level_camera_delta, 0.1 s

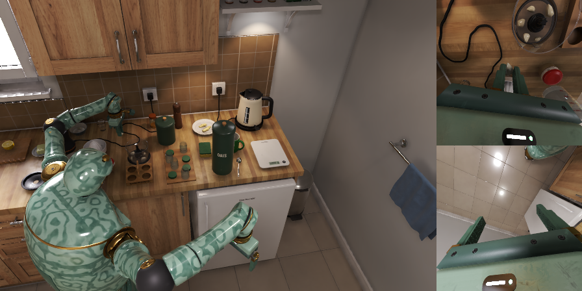R 88 959 529, 0 100 0, -73 0 68, 110. L -502 1083 1300, 0 100 5, -8 5 -100, 16. Base. Camera 1215, 2 67 74, 100 -2 0

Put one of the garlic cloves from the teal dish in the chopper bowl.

R500500500 L558500473498509499497 B500500500
